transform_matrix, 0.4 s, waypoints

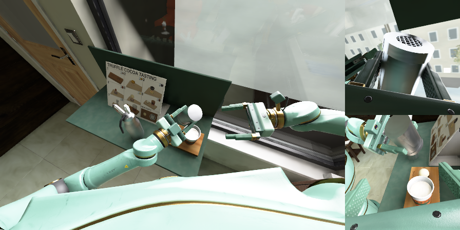R 297 -230 300, 22 91 -34, 97 -23 1, 110. L 348 -98 288, 60 -80 2, 68 53 50, 59. Base. Head -6 55. Camera 97 -8 661, 57 -6 -82, -10 -99 0
right matrix: 0.071 0.974 0.216 0.297 0.333 -0.227 0.915 -0.230 0.940 0.007 -0.341 0.300; gripper: 0.110
left matrix: 0.408 0.684 0.604 0.348 0.293 0.528 -0.797 -0.098 -0.865 0.502 0.015 0.288; gripper: 0.059
base: 0.000 0.000 0.000
head: -0.105 0.961

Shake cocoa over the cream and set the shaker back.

right matrix: 0.071 0.974 0.216 0.297 0.334 -0.227 0.915 -0.230 0.940 0.007 -0.341 0.300
left matrix: 0.016 0.827 0.562 0.355 -0.028 0.562 -0.826 -0.118 -0.999 -0.002 0.032 0.320; gripper: 0.046
base: 0.000 -0.001 0.001
